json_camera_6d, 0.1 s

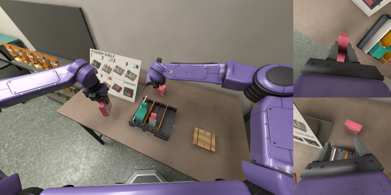R 48 -85 647, -1 12 99, 100 -2 1, 72. L -227 19 560, 3 54 84, 100 0 -3, 27. Base. Head -2 50. Camera 623, 0 -64 -77
{"right": {"position": [0.048, -0.085, 0.647], "rotation": [-0.020, -0.992, 0.124, 1.000, -0.019, 0.009], "gripper": 0.072}, "left": {"position": [-0.227, 0.019, 0.560], "rotation": [0.012, -0.844, 0.536, 1.000, -0.005, -0.031], "gripper": 0.027}, "base": [0.000, 0.000, 0.000], "head": [-0.032, 0.873]}

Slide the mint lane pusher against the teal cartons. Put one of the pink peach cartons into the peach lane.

{"right": {"position": [0.067, -0.101, 0.691], "rotation": [-0.314, -0.949, 0.037, 0.922, -0.295, 0.252], "gripper": 0.072}, "left": {"position": [-0.158, 0.025, 0.518], "rotation": [-0.333, -0.790, 0.514, 0.943, -0.275, 0.188], "gripper": 0.000}, "base": [0.000, 0.000, 0.000], "head": [-0.032, 0.872]}
